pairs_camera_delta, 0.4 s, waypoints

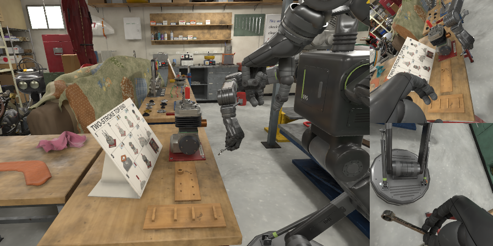R 196 103 986, -28 81 51, 64 56 -53, 0, tips 15 39 124, 24 51 125, 6 54 125, -10 43 56, -22 41 51. L 170 -44 460, 2 94 33, 48 28 -83, 34, tips 15 -22 124, 24 -71 125, 6 -71 125, -10 -40 66, -21 -39 60. Base. Camera 499, -2 -94 -33

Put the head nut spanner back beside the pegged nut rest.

R: position x=-50 y=+28 z=-56 rotation rx=+2.6 ry=-18.5 rz=-0.1 thumb thumb_x=+5 thumb_y=+22 thumb_z=-9 index index_x=-5 index_y=-14 index_z=-7 middle middle_x=-1 middle_y=-10 middle_z=-5 ring ring_x=+0 ring_y=+0 ring_z=+0 little little_x=+0 little_y=+0 little_z=+0 | L: position x=+0 y=+0 z=+0 grip=+1 thumb thumb_x=+0 thumb_y=+0 thumb_z=+0 index index_x=+0 index_y=+0 index_z=+0 middle middle_x=-1 middle_y=+1 middle_z=+0 ring ring_x=+0 ring_y=+0 ring_z=+0 little little_x=+0 little_y=+0 little_z=+0 | base forward=+0 left=+0 turn_left=+0.0
